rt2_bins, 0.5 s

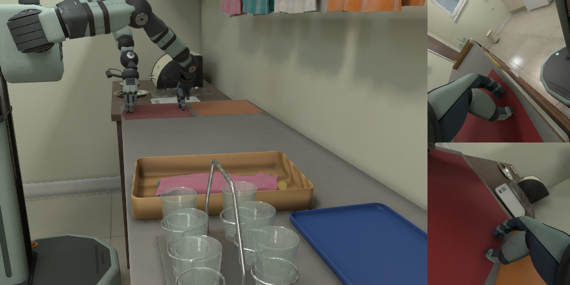R 548 74 12, 1 0 -100, 10 100 0, 30, tips 13 18 104, 20 60 105, 5 61 105, -8 34 55. L 345 87 13, 0 -1 -100, 10 100 -1, 31, tips 13 -17 105, 20 -60 105, 5 -61 105, -8 -34 55. Base. Camera 202 -1445 342, 28 91 -29, 95 -30 0

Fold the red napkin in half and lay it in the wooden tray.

0 128 128 128 128 128 128 207 128 133 128 128 120 128 128 120 128 128 128 128 128 128 129 128 128 128 192 128 128 128 128 135 128 128 135 128 128 128 128 128 128 128
